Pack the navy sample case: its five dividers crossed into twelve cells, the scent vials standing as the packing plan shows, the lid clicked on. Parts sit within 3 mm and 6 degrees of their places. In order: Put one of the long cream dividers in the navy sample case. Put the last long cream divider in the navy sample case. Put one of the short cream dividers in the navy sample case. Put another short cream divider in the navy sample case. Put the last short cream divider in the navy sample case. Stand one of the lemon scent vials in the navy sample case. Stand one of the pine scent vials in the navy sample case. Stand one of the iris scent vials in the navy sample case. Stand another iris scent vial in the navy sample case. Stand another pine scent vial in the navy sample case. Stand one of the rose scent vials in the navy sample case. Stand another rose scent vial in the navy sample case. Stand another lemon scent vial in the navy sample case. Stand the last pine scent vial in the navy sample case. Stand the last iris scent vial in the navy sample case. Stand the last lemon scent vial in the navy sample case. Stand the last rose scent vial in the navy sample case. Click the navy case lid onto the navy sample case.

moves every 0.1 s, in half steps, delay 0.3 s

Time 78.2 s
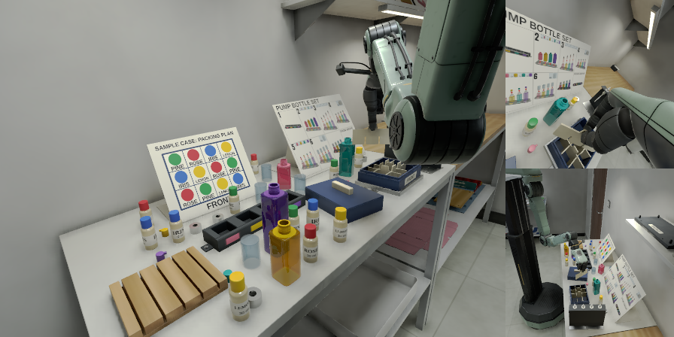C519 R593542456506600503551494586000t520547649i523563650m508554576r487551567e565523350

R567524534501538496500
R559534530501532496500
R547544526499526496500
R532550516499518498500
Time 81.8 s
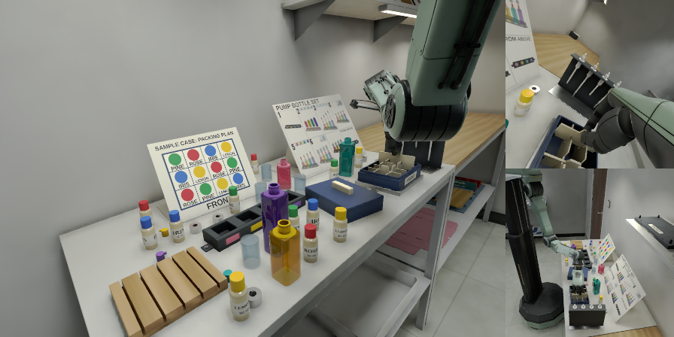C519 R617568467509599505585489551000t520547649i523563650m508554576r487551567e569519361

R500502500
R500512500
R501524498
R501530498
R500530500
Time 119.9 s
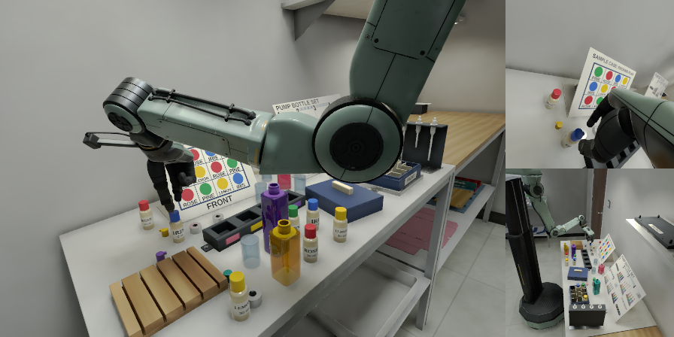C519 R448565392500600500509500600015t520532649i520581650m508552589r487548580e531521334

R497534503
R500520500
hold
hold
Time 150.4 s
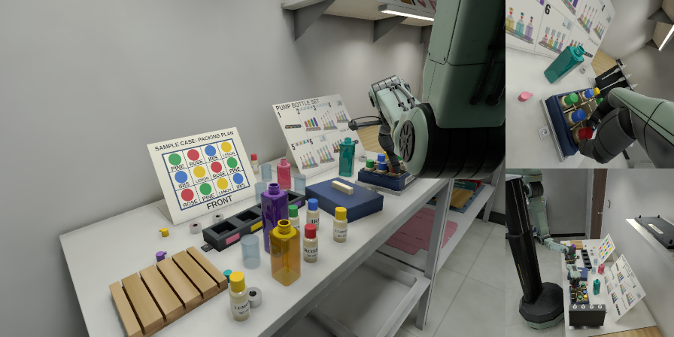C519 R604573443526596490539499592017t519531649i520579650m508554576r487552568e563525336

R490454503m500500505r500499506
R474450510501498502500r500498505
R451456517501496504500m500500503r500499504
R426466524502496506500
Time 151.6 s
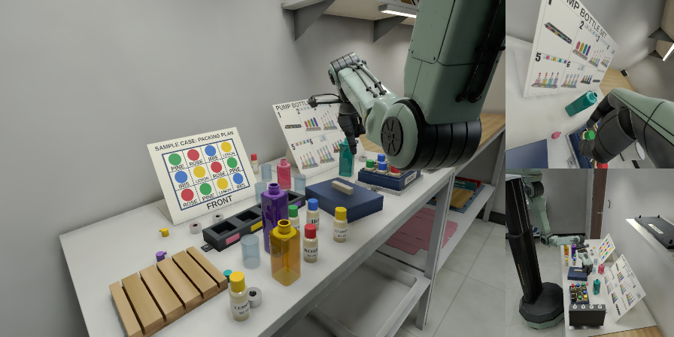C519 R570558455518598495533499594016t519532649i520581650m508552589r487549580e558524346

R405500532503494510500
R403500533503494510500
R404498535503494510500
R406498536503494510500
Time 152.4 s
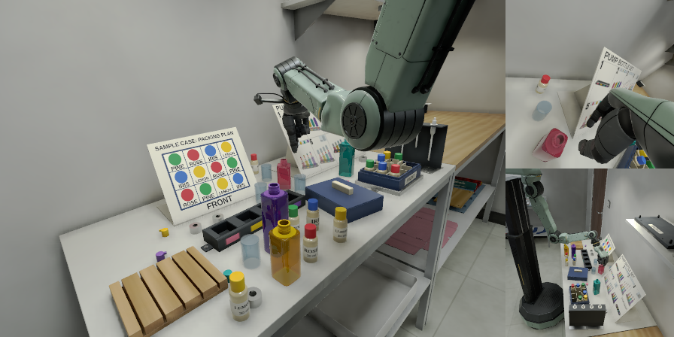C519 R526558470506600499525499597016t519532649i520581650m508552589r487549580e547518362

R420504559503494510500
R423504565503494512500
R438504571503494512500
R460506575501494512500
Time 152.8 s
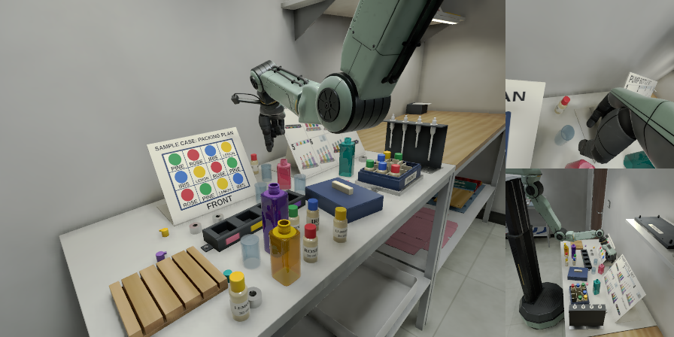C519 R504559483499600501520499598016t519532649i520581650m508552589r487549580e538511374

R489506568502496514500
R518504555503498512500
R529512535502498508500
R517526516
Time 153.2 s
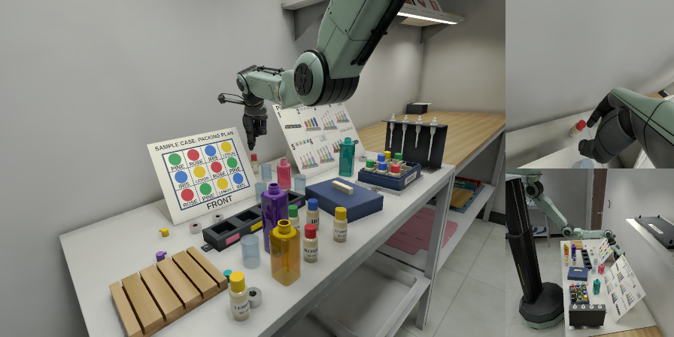C519 R494561499490600501516501599016t519532649i520581650m508552589r487549580e533499388

R506528505
hold
hold
hold
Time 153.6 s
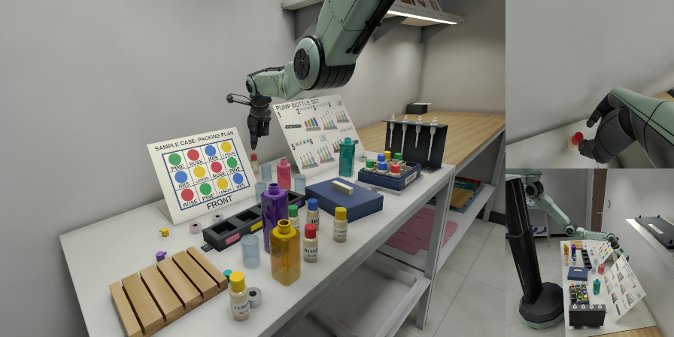C519 R497564503487599501515501599016t519532649i520581650m508552589r487549580e535496392

R502500499
hold
R498510501501500502500t500497500i499503500
R497526503
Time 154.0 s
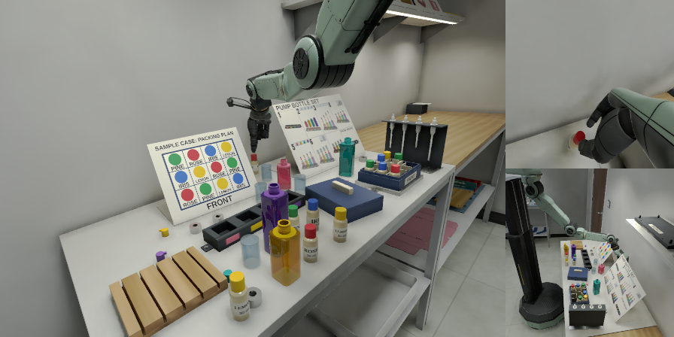C519 R497565503487599502515500599016t519532649i520581650m508552589r487549580e535496392

R497534503501502502500
R496534501
R496526501
R498512501
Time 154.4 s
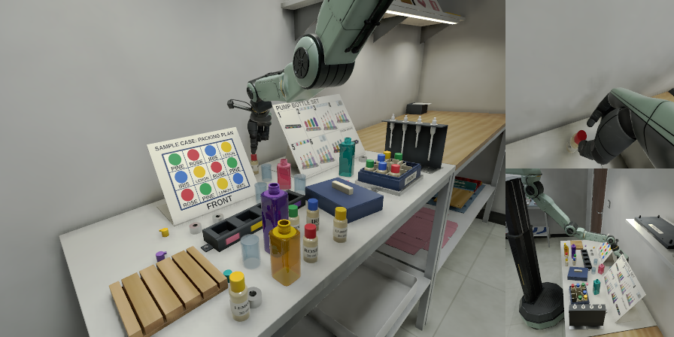C519 R497569504486599502515500599019t519529649i520583650m508552590r487549580e534495394

hold
hold
hold
Rt501505500i501495500
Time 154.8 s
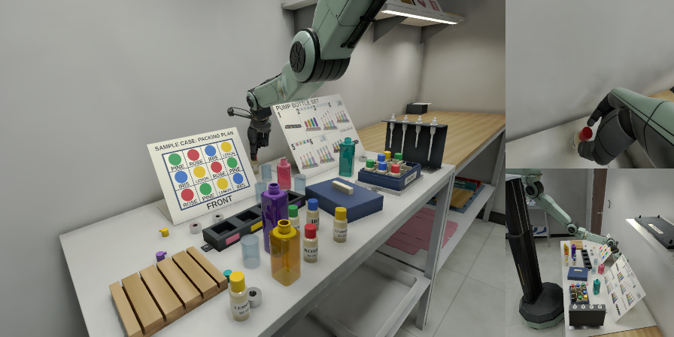C519 R496574504485599502516500599020t519529649i520583650m508552590r487549580e533493395

Rt500506500i501493500
Rt500506500i501493500
Rt500505500i501493500
Rt500504500i501494500
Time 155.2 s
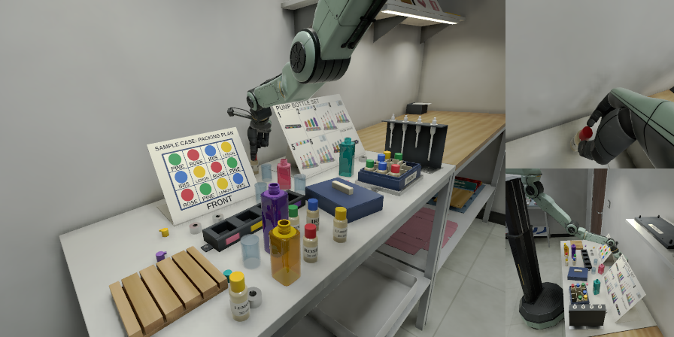C519 R496574504485599502516500599014t520533649i521579651m508552589r487549580e534493395

Rt500501499i500497499
Rt501506498i501493497m500500498r500500498
Rt501511497i501489496m500499496r500500496
R500488500t501513496i502488496
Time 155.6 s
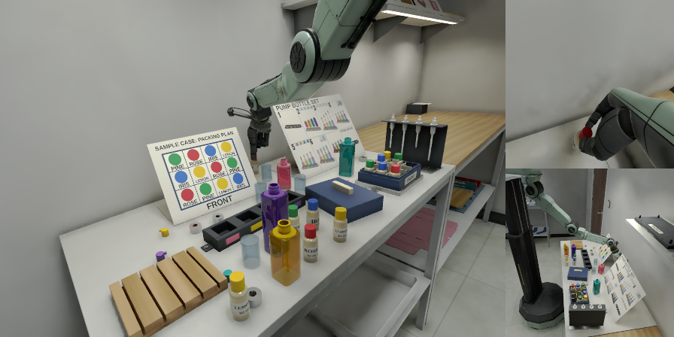C519 R496573504485599502516500599010t519535649i521575651m508552589r487549580e534493395

R500468500m500500496r500500496
R493454490501500498500t501512497m500500496r500500497
R481446472m500500496r500500497
R481448456m500500496r500501497
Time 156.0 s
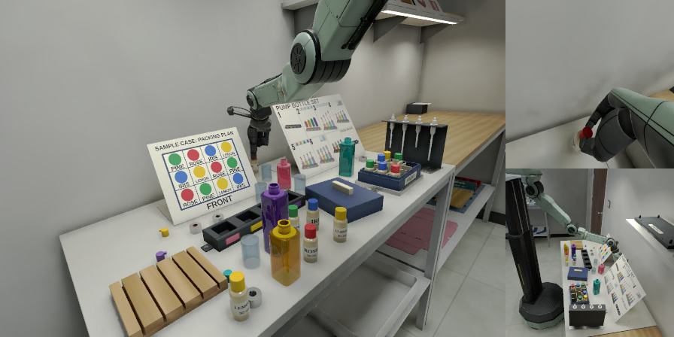C519 R496571504485599502516500599007t519536648i521574650m508552585r487549575e534495394

R495448449499500498500
R509450447t502512497m500500496r500501497
R530454447499500498500
R555460446m500501497r500501497
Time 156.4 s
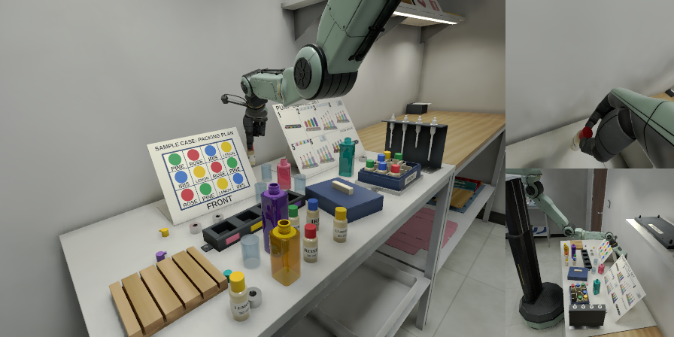C519 R494559496487599504516498599008t519536648i521574650m508552580r487550571e535503384

R576466448
R588474453
R598482458
R602486465
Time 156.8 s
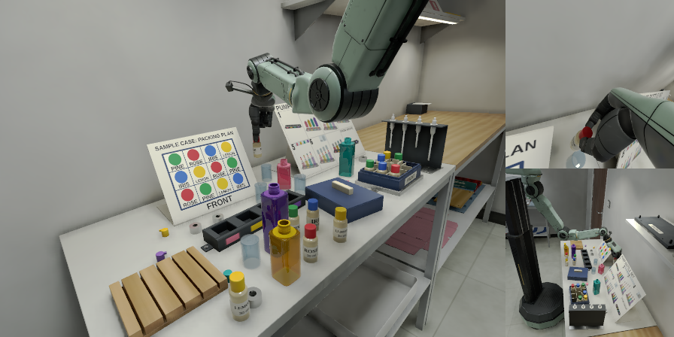C519 R504550484487599504516498599008t519536648i521574650m508553576r487551568e542512372

R606488471
R607490474
R608492476498498501500
R606492477
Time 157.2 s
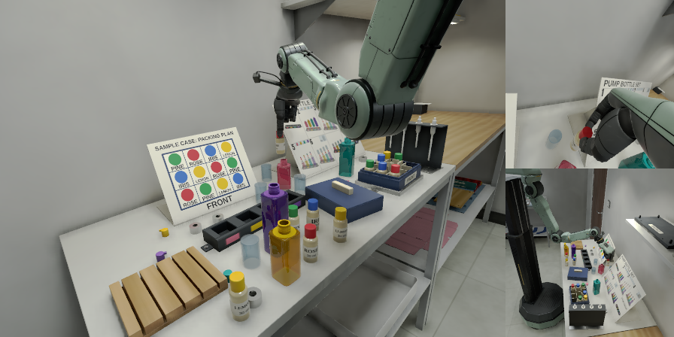C519 R526546476487599504516498599008t519536648i521574650m508553576r487551568e551518363

R606492479
R606492479
R606492479
R604494479498500501500
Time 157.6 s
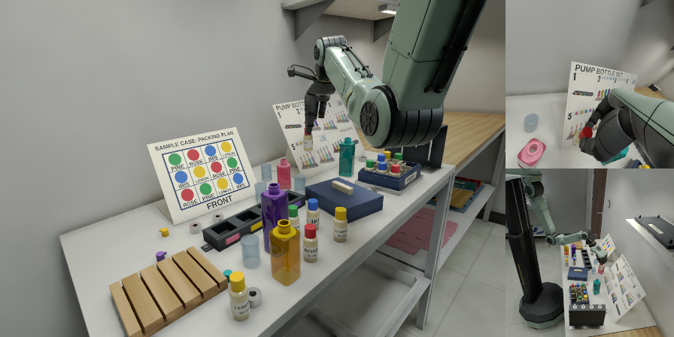C519 R553544470487599504515498599008t519536648i521574650m508553576r487551568e559520358

R605494481
R606494485
R607498489
R608500493
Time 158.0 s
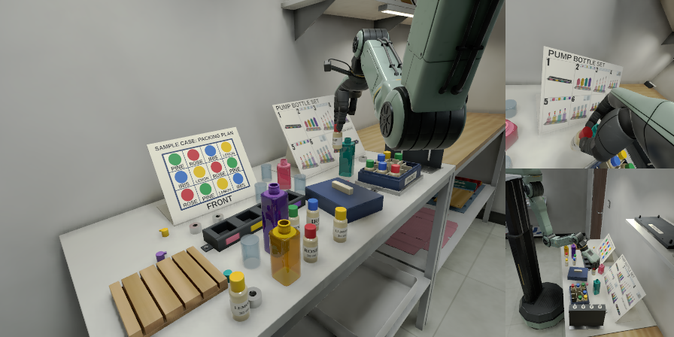C519 R573542466486599503515499599008t519536648i521574650m508553576r487551568e566521356

R607504495498500501500
R605512496
R595522497
R573534499
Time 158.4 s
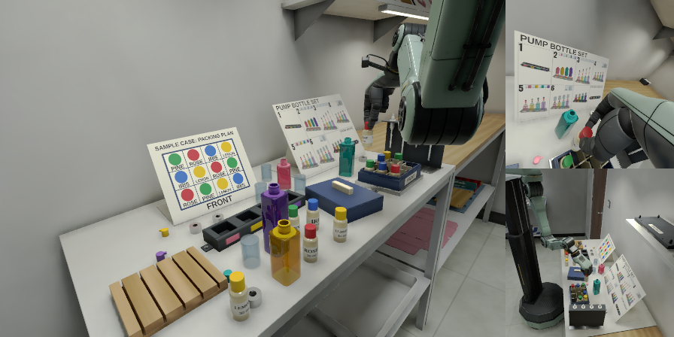C519 R600543464485599502515500599008t519536648i521574650m508553576r487551568e574519359

R544540500
R516546499
R502538499
R498518499
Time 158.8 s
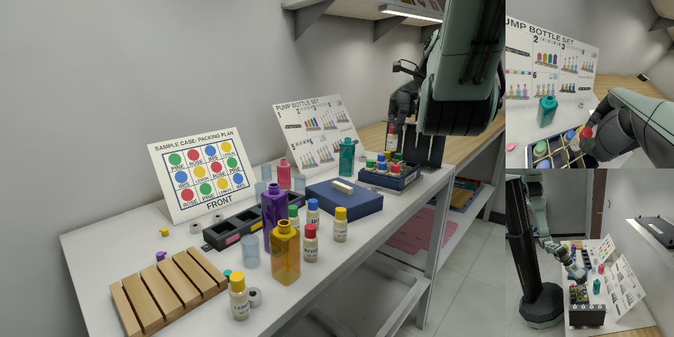C519 R614550464485599502515500599008t519536648i521574650m508553576r487551568e581517361

hold
hold
hold
R501514502
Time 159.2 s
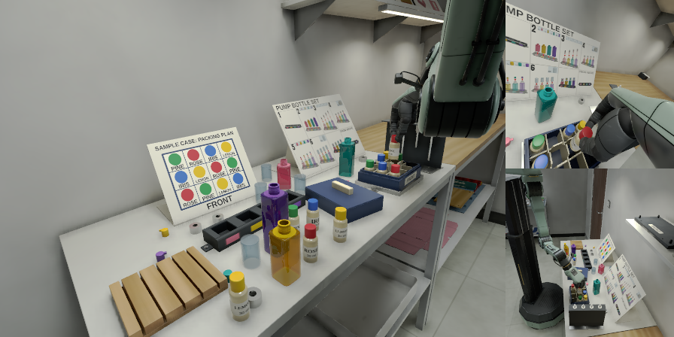C519 R614555464485599502515500599008t519536648i521574650m508553576r487551568e580518360

R501530502499500498500
R500544500
R500550500
R500552500
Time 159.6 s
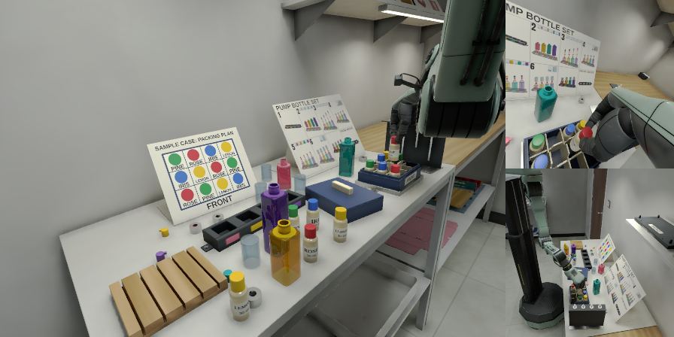C519 R614558464486599502515500599008t519536648i521574650m508553576r487551568e580518359

R500548500
R500538500
R500528500
R499514498
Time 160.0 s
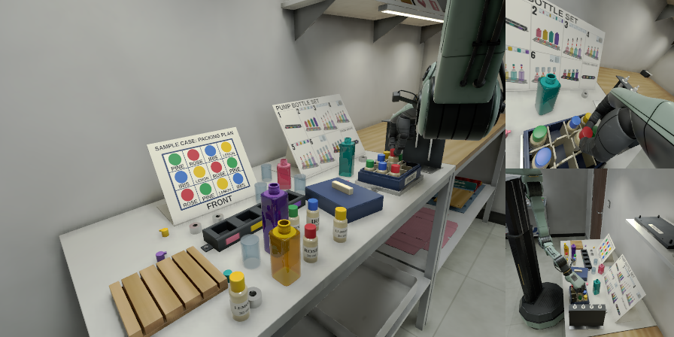C519 R614569464486599502515501599008t519536648i521574650m508553576r487551568e579518358

hold
hold
Rt503513497i501489497m500501499r500501500
Rt502509498i501492498
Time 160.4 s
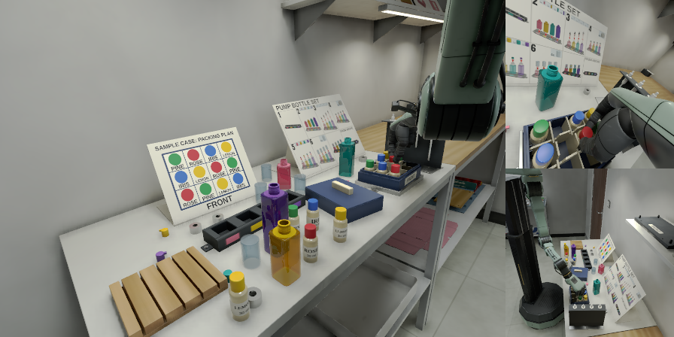C519 R614573464486599502515500599008t519536648i521574650m508553576r487551568e579518358

Rt500503499i500497499m500500501
Rt499499500i501500500m500499501r500499500
hold
Rt500499500i500501500
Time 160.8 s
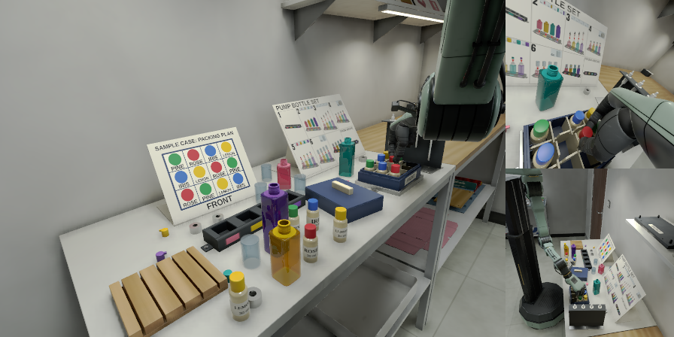C519 R614573464486599502515500599009t520536648i521574650m508554576r487552568e579518358

Rt500499500
Rt500497500i499503500
hold
hold
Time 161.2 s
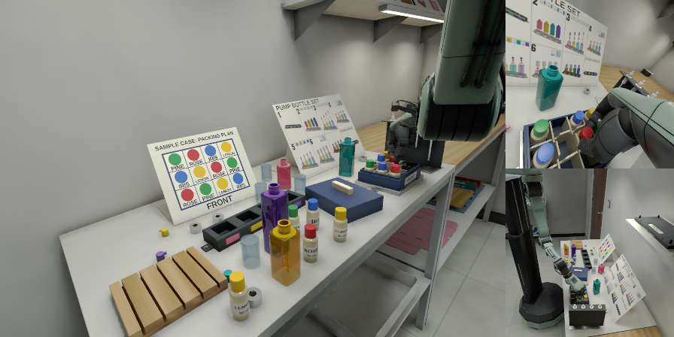C519 R614573464486599502515500599011t519534648i521576650m508553577r487551568e579518358

Rt500501500i499503500
R501498502t500501500i500503500
R501484502
R500468500i500503500
R493462496m500499504r500499504
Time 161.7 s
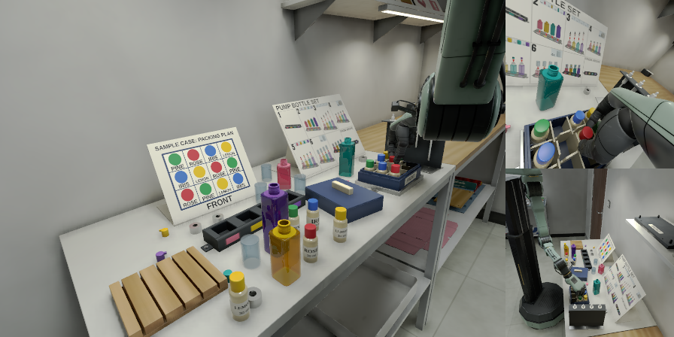C519 R614573464486599502515500599013t519533648i521577649m508553577r487551568e579518358

R479460492499500498500m500500507r500499506
R456462486498502494500t500499500i499500500m500500507r500498509
R435464478498502492500m499500508r500499507
R419466474499500490500r500499505
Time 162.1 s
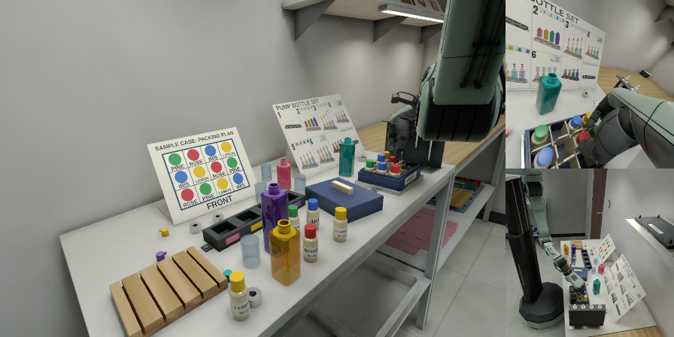C519 R611564463488599502515500599015t519533648i521580649m509552582r487549573e578519357

R415466473499500490500m500500503
R417468473497500490500m500501502
R424472475498500492500r500500501
R440478482498502494500
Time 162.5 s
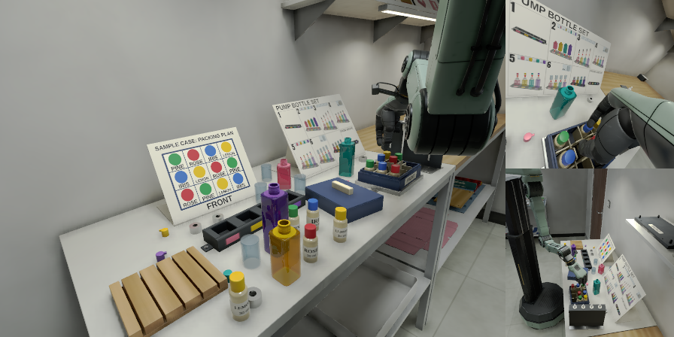C519 R596557458495600502516499599015t519532648i520580650m508552588r487548579e569523349

R457486488497500497500
R477492494498500499500
hold
hold
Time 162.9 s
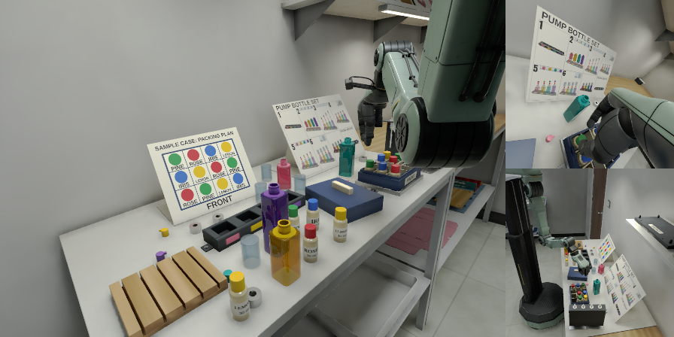C519 R583552453500600501517499599016t519532648i520580650m508553589r487548580e564524344

hold
hold
B497500499
B488500497
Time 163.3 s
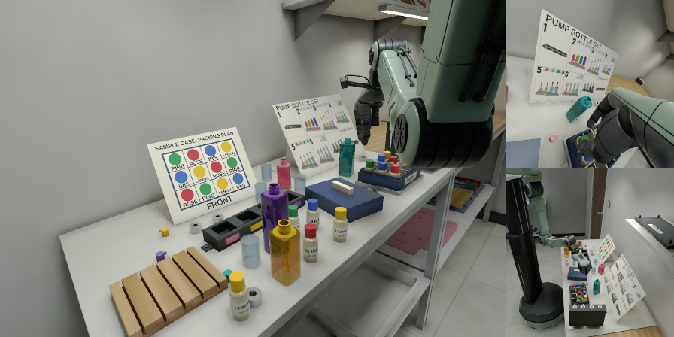C519 R582552453500600500517500599016t519532648i520580650m508553589r487548580e564524344

B475500495
B463500493
B455500492
B449500490
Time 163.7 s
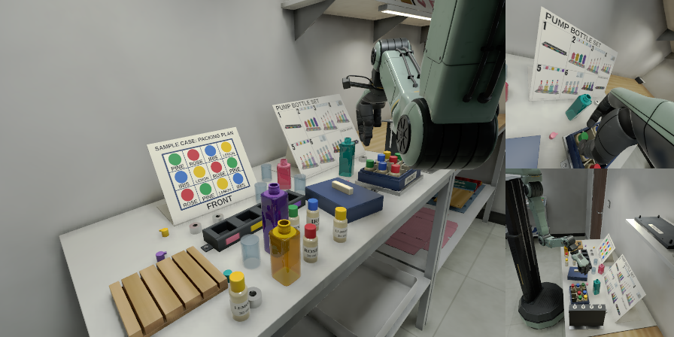C519 R585552447500600499518500598016t519532648i520580650m508553589r487548580e566524338

B447501489
B450501490
B455500493
B464500495
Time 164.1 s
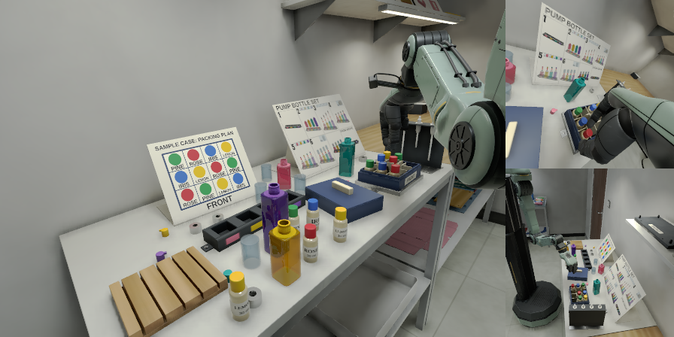C519 R595551426500600500521500598016t519532648i520580650m508553589r487548580e573524318

B475500494
B487500497
hold
hold
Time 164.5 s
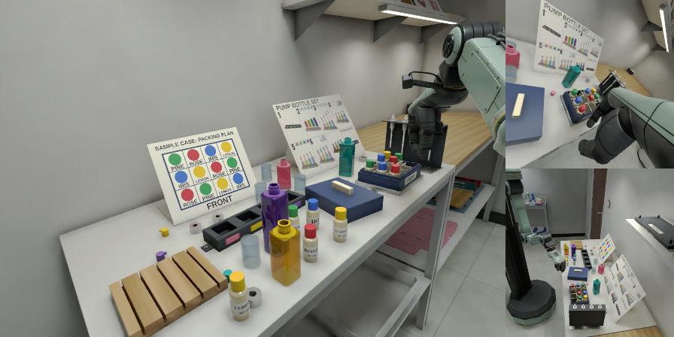C519 R602551409500600501523499597016t519532648i520580650m508553589r487548580e578524302

R499502503
hold
hold
hold
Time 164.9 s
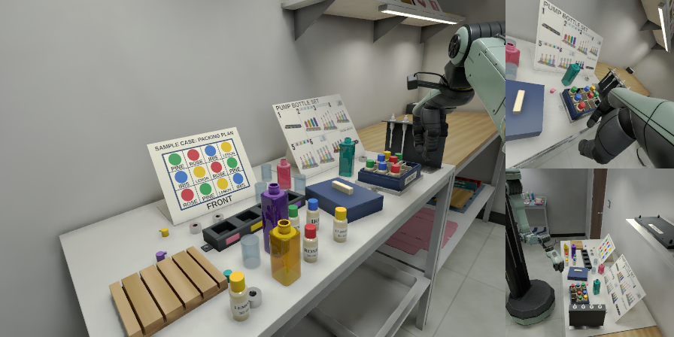C519 R602552410500600500523500597016t519532648i520580650m508553589r487548580e578524301

hold
R483504493499504498500t500498500i500502500
R462504482499510498500t500497500i499503500
R438506469499514496500
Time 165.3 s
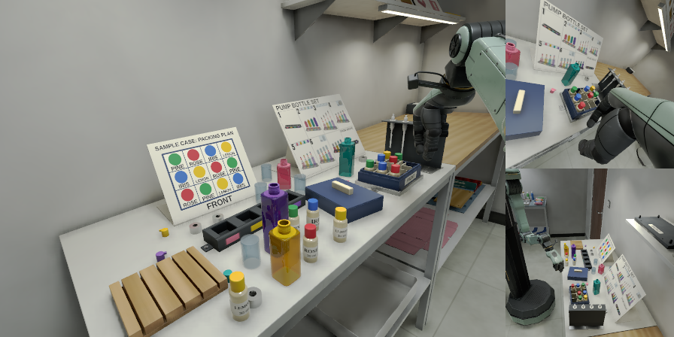C519 R602552409500600500523500597016t519532648i520580650m508553589r487548580e578524301

R421508463498518494500
R413510459498522494500i500501500
R411512460498522494500
R411512460496522495500
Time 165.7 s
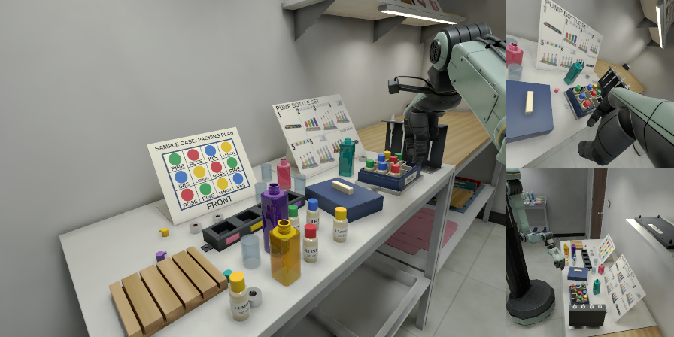C519 R588553402504600499535500594020t519529648i520583650m508553589r487548580e574525293

R411512460497522497500
R411512460497522497500
R411512460494522496500
R411512460494520496500
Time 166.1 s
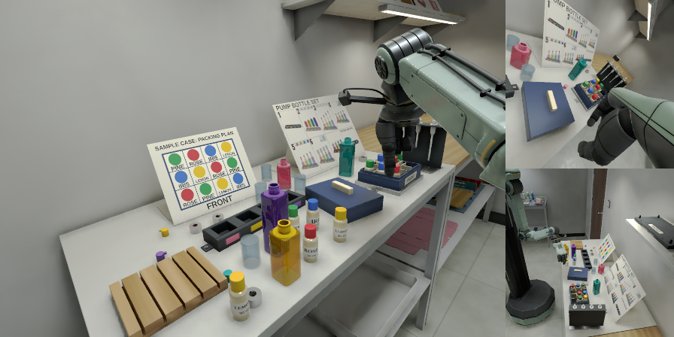C519 R570555394507600497549499587020t519529648i520583650m508553589r487548580e572526287

R414514461495520498500
R428520466493518498500
R446524475494514500500
R471528485
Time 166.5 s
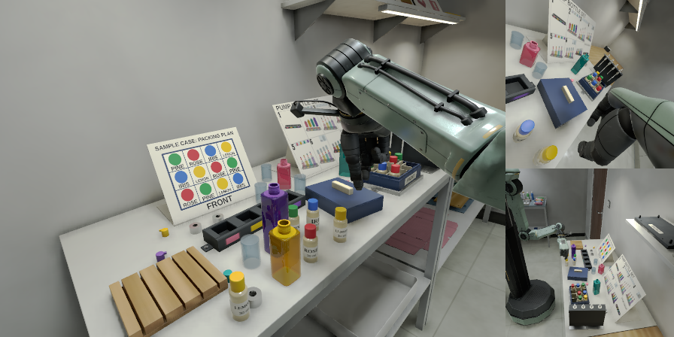C519 R549559384510599494564498577020t519529648i520583650m508553589r487548580e569526289

R491530493496502501500
R501520497
hold
hold
